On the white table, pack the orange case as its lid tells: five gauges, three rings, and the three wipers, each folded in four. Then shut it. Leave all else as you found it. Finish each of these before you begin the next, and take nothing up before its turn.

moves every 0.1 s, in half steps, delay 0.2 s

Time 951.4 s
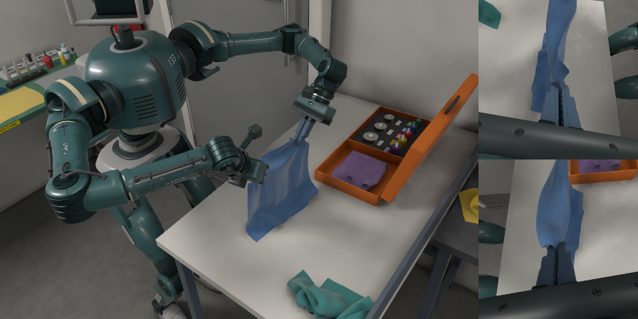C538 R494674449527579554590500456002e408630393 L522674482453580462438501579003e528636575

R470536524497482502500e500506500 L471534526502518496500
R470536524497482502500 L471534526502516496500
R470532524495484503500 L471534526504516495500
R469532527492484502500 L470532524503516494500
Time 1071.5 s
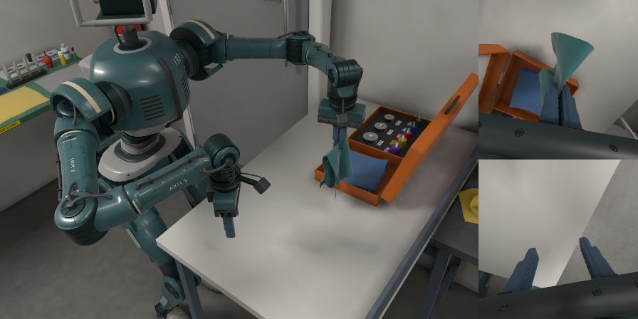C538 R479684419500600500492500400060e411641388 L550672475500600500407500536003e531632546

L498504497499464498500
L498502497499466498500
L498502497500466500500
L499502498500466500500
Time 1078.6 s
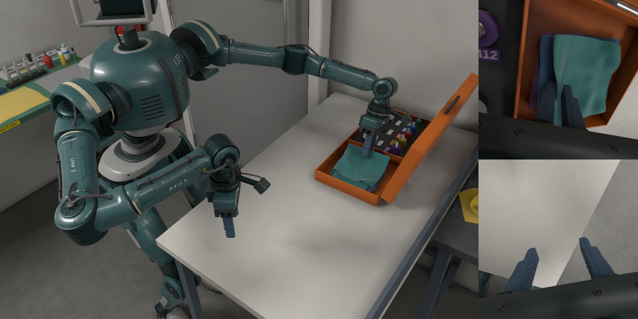C538 R479684419500600500492500400060e411641388 L580710510478594473441466427015e529649565

hold
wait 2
L504488502
L507476508
L509464511
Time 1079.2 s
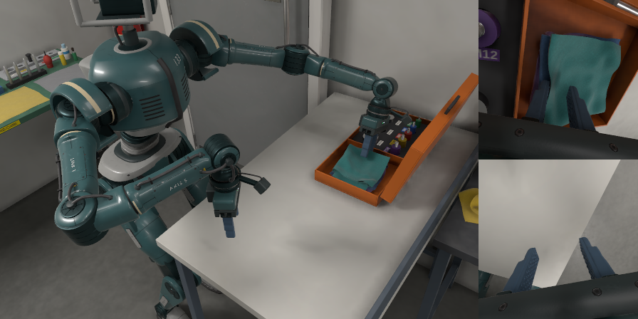C538 R479684418500600500492500400060e411641388 L580710510478594473441466427026e529649565

L507458508
L501458497505500497500
L491464489511500491500
L484476479515500487500
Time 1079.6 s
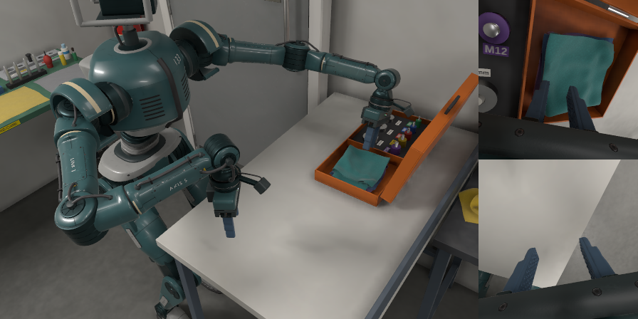C538 R479684419500600500492500400060e411641388 L582702512479594473441466427026e529646566

L478484469517500486500
L475490464518500487500
L475492464516500488500
L476492465515500487500e505488484
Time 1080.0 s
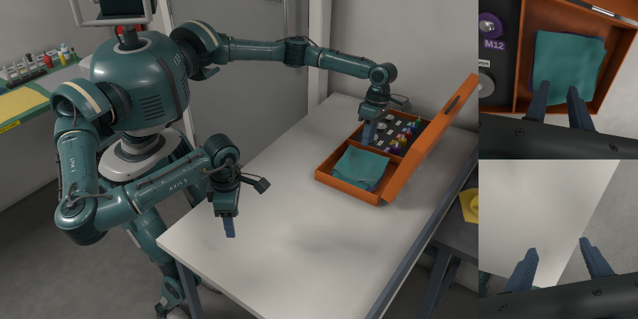C538 R479684419500600500492500400060e411641388 L579696508487598483439479424026e530644567

L478492469515500487500e505484481
L481492474513500490500e504490479
L487494482510500494500
L493498492
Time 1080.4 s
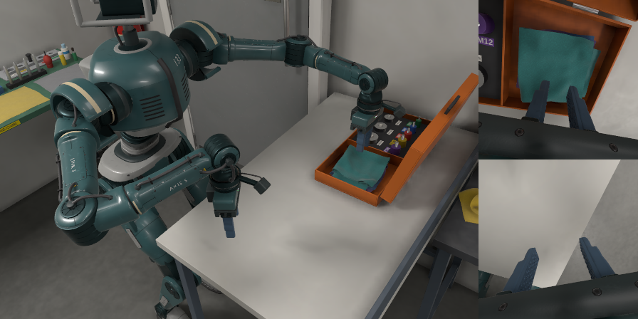C538 R479684419500600500492500400060e411641388 L574695500497600496437495422026e530641563

hold
hold
hold
L502510499
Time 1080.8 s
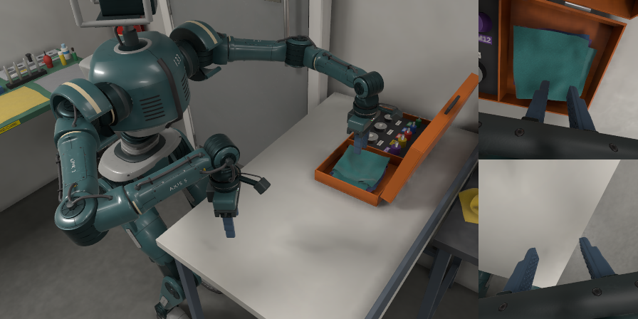C538 R479684419500600500492500400060e411641388 L572694498500600501437500422026e531641561

L502520496
L503530494499502498500
L505534493
L505536493
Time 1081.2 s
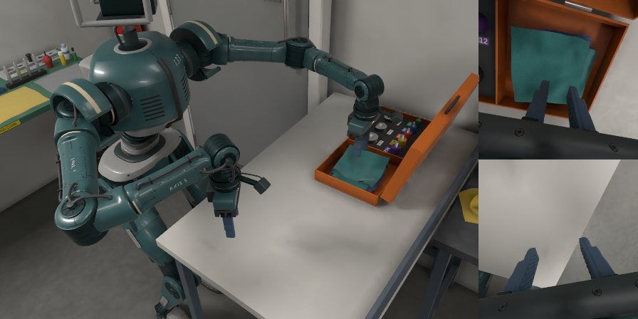C538 R479684419500600500492500400060e411641388 L572697497500600500437500422026e531642560

L505538493
L505536493
L503536494
L502538496
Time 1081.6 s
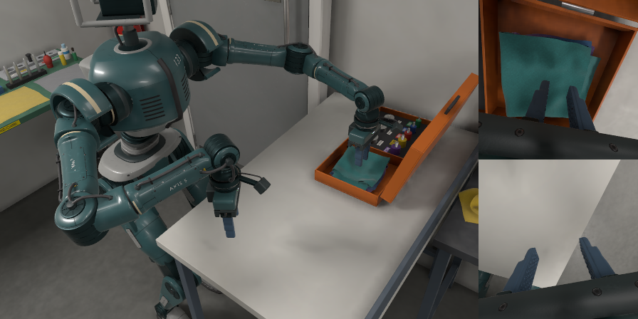C538 R479684418500600500492500400060e411641388 L573705496500600500437500423026e530645558

L502536499
L500528500
L500518500
L500508500
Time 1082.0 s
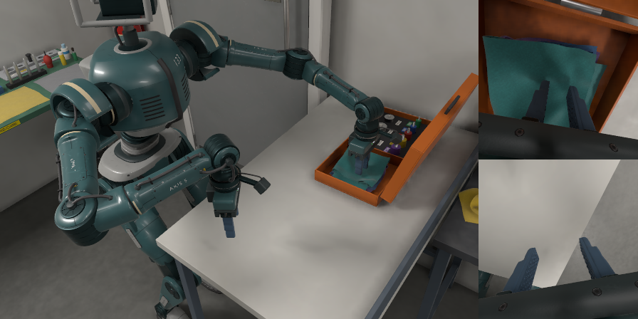C538 R479684418500600500492500400060e411641388 L574713495500600500437500422026e529649555

hold
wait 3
L499500498
L496500498
L495500496
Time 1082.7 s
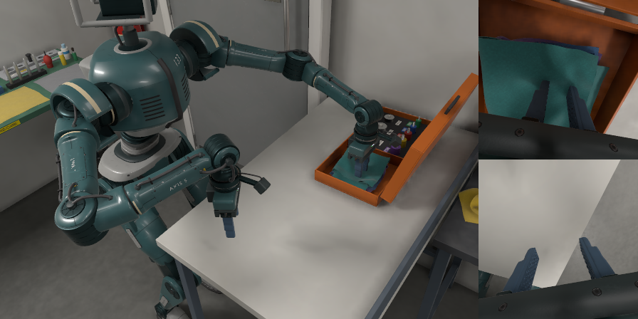C538 R479684418500600500492500400060e411641388 L574714495500600500437500422026e529650555

L495500496
L493500495
L493500495
L493500495
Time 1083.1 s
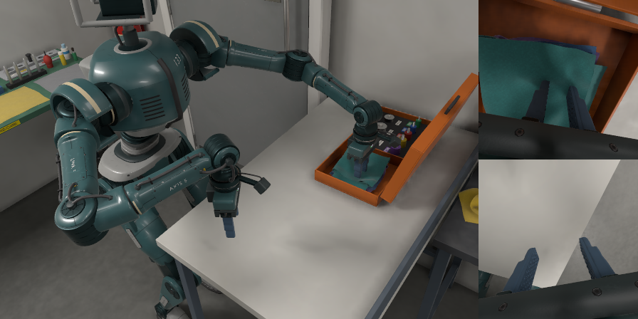C538 R479684418500600500492500400060e411641388 L573714494500600500437500422026e529650555

L493500495
L495500496498500501500
hold
hold
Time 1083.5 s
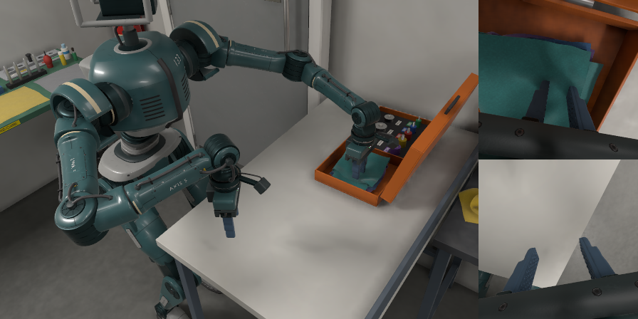C538 R479684418500600500492500400060e411641388 L571714493500600500437500422026e529650555

L500500500
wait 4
L500502500
L500504500502498499500
L500506500
hold
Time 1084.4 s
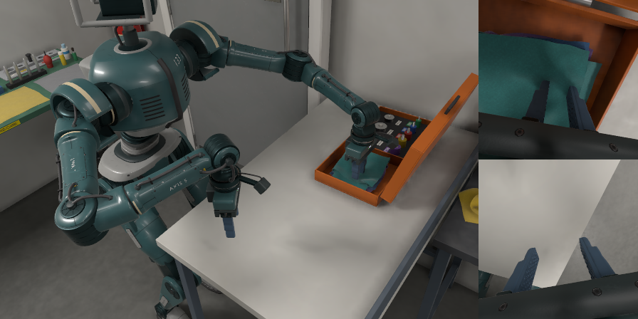C538 R479684418500600500492500400060e411641388 L571714493500600499437499422026e529650555

hold
hold
L500502500
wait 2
L500500500
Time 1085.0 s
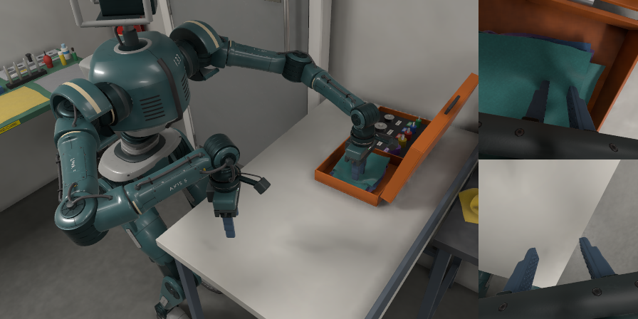C538 R479684418500600500492500400060e411641388 L571715493500600500438500422026e529650555

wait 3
L497500499
L496500498
L495500496
L494500494
L495500496
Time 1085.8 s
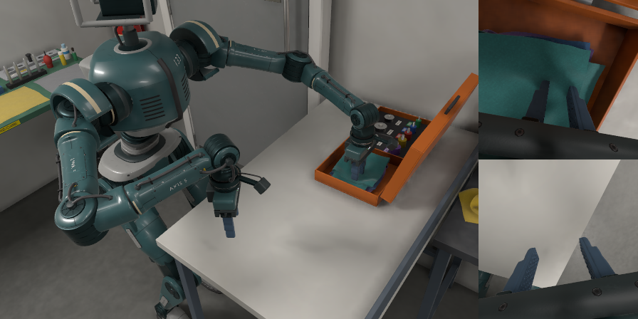C538 R479684419500600500492500400060e411641388 L571715493500600500438500422026e529651555

L495502496
L495502496
hold
L499500498
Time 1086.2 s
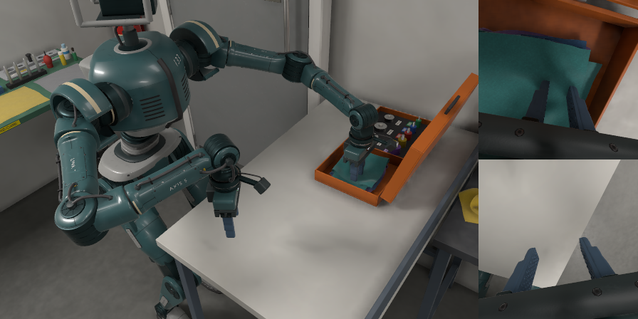C538 R479684419500600500492500400060e411641388 L570715492500600500438500422026e529651554

hold
hold
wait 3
L500492500
L500484500
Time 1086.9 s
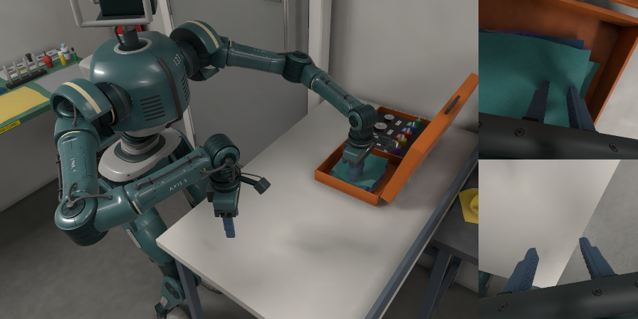C538 R479684419500600500492500400060e411641388 L569715491500600500438500422026e529651554

L500476500
L500472500
L500470500e505482502
L500470500e505480502
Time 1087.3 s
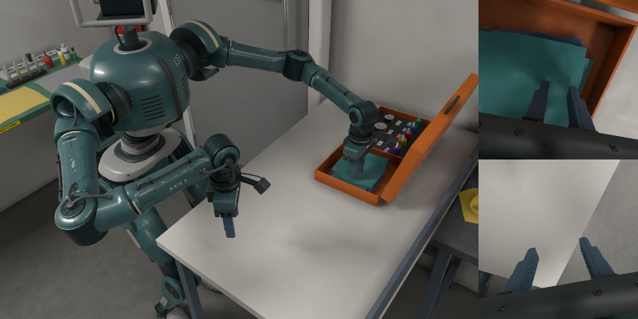C538 R479684418500600500492500400060e411641388 L569711491500600500438500422026e529650555

L500476500
L500486500
hold
L500498500
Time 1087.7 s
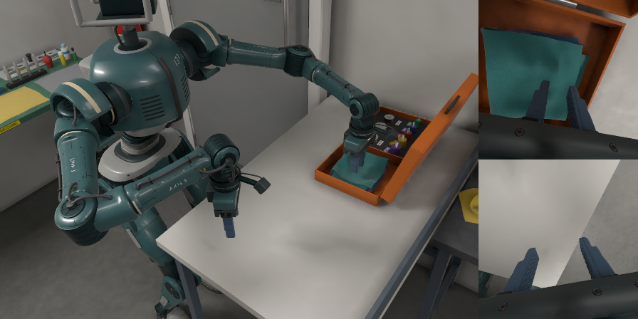C538 R479684418500600500492500400060e411641388 L569706491500600500438500422026e530646555

hold
hold
L504484507499500498540
L511468515494500494540
L519452521492500491540
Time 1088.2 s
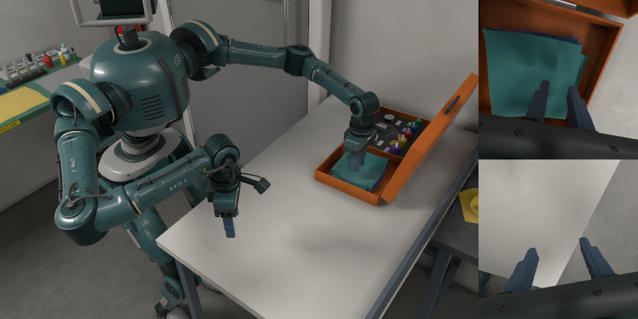C538 R479684418500600500492500400060e411641388 L569705491500600500437500422026e530646555

L523444524491502489540
L525438525489502488540
L528440525487500485540
L533442525485500481540
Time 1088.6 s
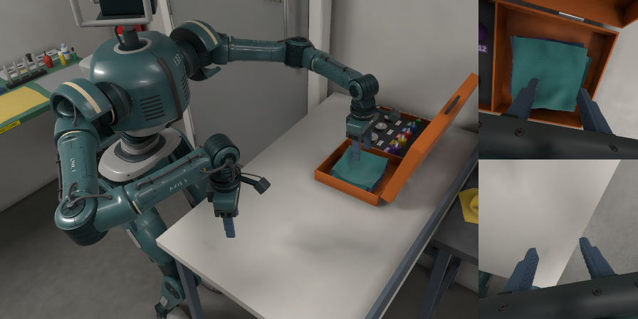C538 R479684418500600500492500400060e411641388 L573694496508600494437500422059e530642563

L536442523483500478537
L539442524480500477500
L539442524479500475500
L539444524479500475500
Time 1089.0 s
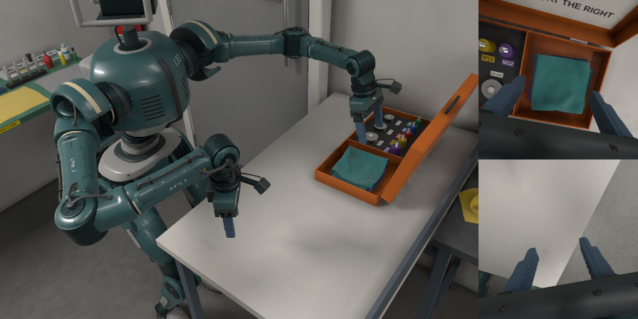C538 R479684418500600500492500400060e411641388 L581681501523596482437500422095e529639573

L542444522479500475500e487484542
L547444517481500474500
L550446511481500474500
L558452504479500475500
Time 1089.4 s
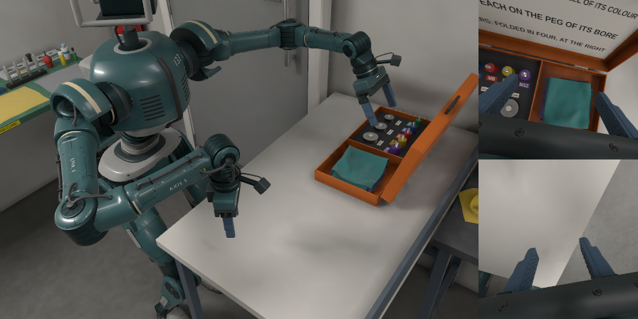C538 R479684419500600500492500400060e411641388 L590668507540586467437500422110e526636584

L563456497480500477500
L565462489483500478500
L566464483482500476500
L566466483480500477500
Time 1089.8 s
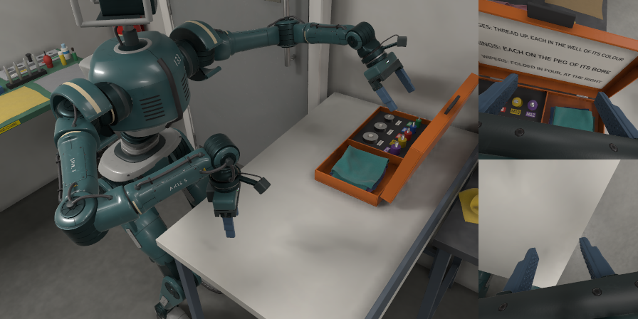C538 R479684419500600500492500400060e411641388 L603657507555571456437500422110e524635587

L564466487481500479500
L549472489486500483500
L532482491491500489500
L516490496496500493500
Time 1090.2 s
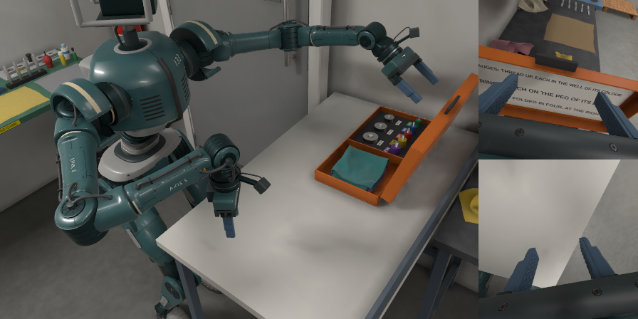C538 R479684419500600500492500400060e411641388 L617650504565555447437500422110e526637583

hold
hold
hold
L504506495
L510510490
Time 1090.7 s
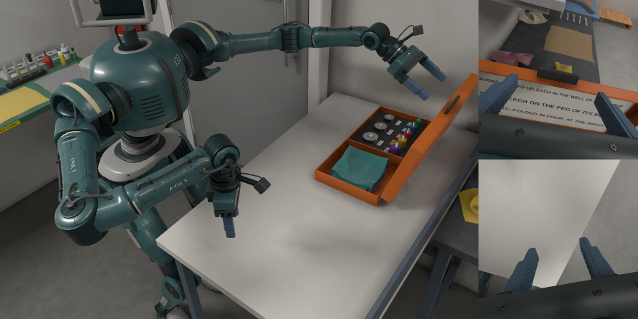C538 R479684419500600500492500400060e411641388 L620648503567550446437501422110e527638581

L515512487498500501500
L517514486
L519514485
L519514485
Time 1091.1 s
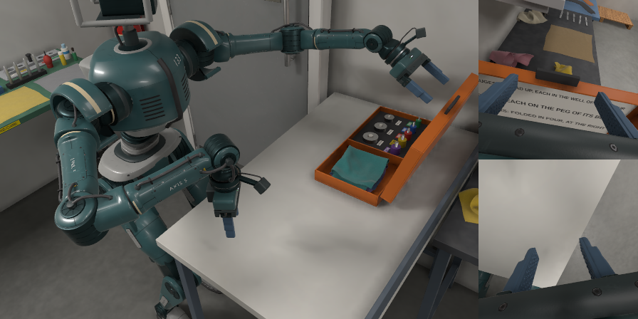C538 R479684418500600500492500400060e411641388 L622650501567550445437500422110e528638578

L521514484500498500500
L521514484
L519514485
L517514486
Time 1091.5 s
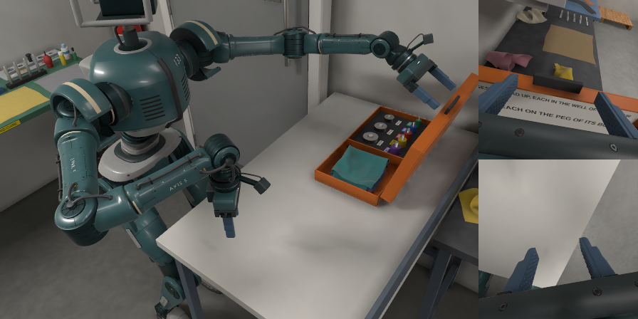C538 R479684419500600500492500400060e411641388 L626653498567550446437500422110e529639572

L514510488
L509506492
L505502497
hold
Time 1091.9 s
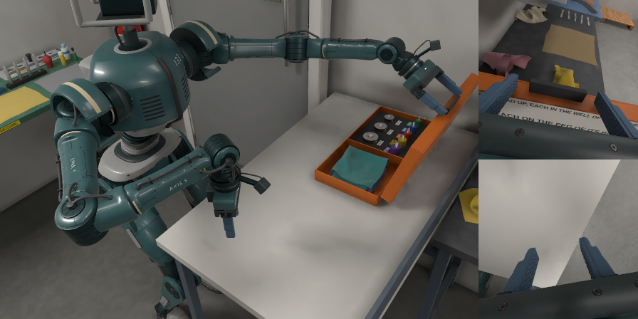C538 R479684418500600500492500400060e411641388 L630656495567550446437500422110e530640566

hold
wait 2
L500500500500500500496
hold
L500500500500500500496
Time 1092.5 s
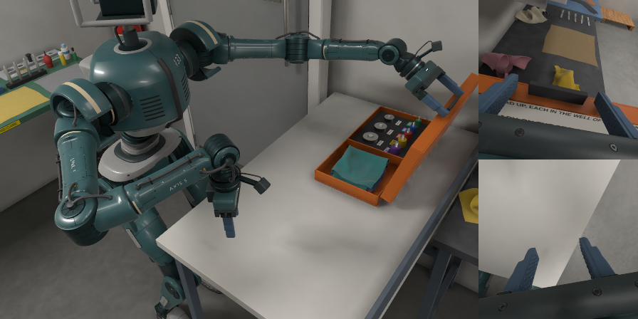C538 R479684418500600500492500400060e411641388 L630657494567550446438500422110e531640564

L500500500500500500496
L500500500500500500496
L500500500500500500496
L500500500500500500496
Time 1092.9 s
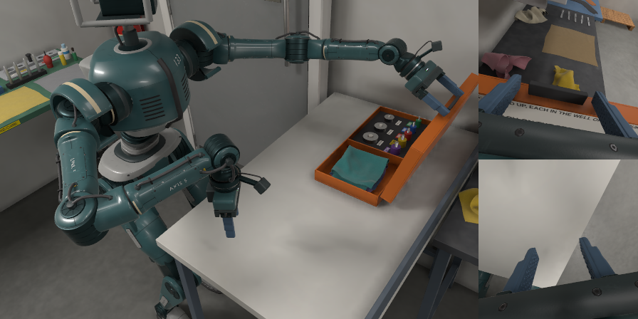C538 R479684418500600500492500400060e411641388 L630657494567550446438500422102e531640564

L500500500500500500496
L500500500500500500496
L500500500500500500496
L500500500500500500496
